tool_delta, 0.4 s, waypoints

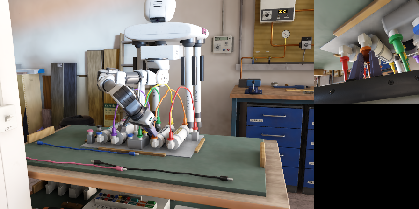R -26 329 1130, 43 75 50, -74 -2 67, 13. Base. Camera 429, 0 18 98, 100 2 0

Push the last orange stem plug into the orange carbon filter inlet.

R499500499500500500513 B500500500
